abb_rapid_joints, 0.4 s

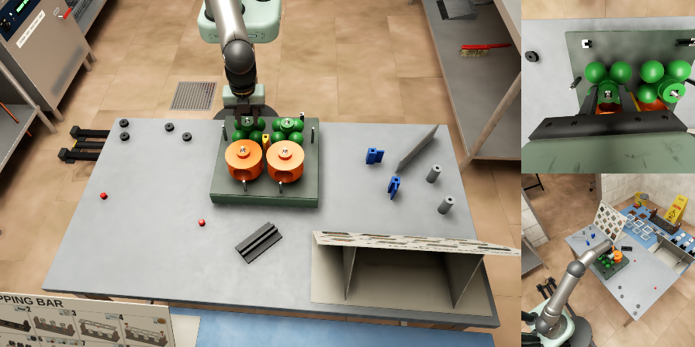R joints -10 48 9 70 -8 63 16, 662 169 148, 0 -1 -100, -7 100 -1, 37. Torso joints 579. Base. Camera 1370 330 912, -56 -11 -82, -10 99 -7
MoveAbsJ [-10.2,48.4,9.2,69.6,-8.3,62.7,16.0], vmax, fine, tool0;
g_MoveTo 37.0;
Set_torso [579.0];
Set_base [0.0,0.0,0.0];

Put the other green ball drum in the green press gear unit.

MoveAbsJ [-10.2,48.5,9.1,69.7,-8.3,62.5,16.1], vmax, fine, tool0;
g_MoveTo 58.0;
Set_base [0.0,0.2,0.0];
